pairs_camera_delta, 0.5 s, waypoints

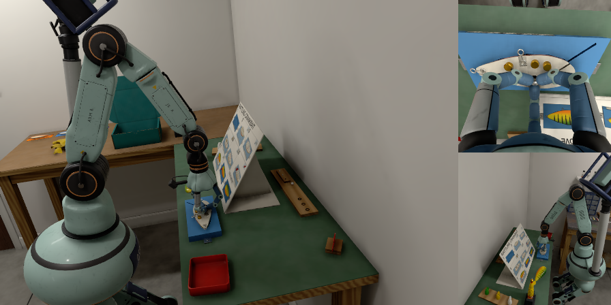R -78 189 1089, 10 91 40, 31 -41 86, 7, tips 0 -11 132, 10 6 132, -10 6 132. Base. Camera 625, -10 -91 -40

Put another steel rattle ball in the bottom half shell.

position x=+0 y=+1 z=+0 grip=+2 thumb thumb_x=+0 thumb_y=-2 thumb_z=+0 index index_x=+2 index_y=+1 index_z=+0 middle middle_x=-2 middle_y=+1 middle_z=+0
